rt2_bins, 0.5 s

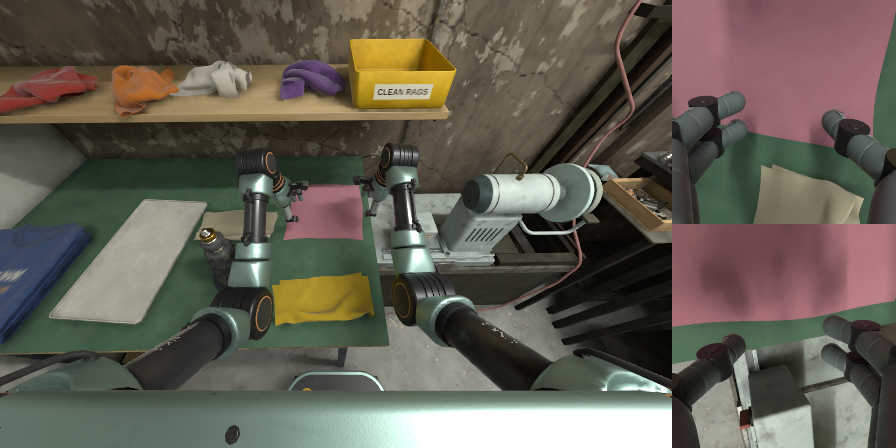R 648 -104 840, 27 20 -94, 96 -4 26, 56, tips 0 -37 145, 12 36 146, -12 36 147. L 618 128 849, 28 -22 -94, -96 -3 -28, 55, tips 0 37 145, 12 -36 147, -12 -35 147. Base. Head 0 52. Camera 134 0 1385, 62 0 -79, 0 -100 0

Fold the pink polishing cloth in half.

0 127 128 129 128 127 128 140 128 128 128 128 128 128 128 128 128 126 128 129 128 127 128 142 128 128 128 128 128 128 128 128 128 136 127 128 128 128
